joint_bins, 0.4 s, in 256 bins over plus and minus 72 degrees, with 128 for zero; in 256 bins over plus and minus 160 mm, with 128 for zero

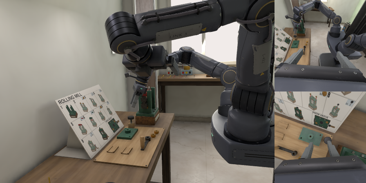R joints 28 58 63 91 97 -64 31, 592 -125 160, 38 10 -92, 40 -91 6, 46. L joints 66 21 42 74 21 115 65, 358 350 389, -15 -87 -47, -99 16 2, 110. Torso joints 502. Base. Camera 232 996 459, 28 -94 -19, -96 -27 -5

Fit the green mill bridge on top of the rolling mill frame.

116 134 116 141 101 131 189 106 128 128 128 128 128 128 128 255 128 128 128 128
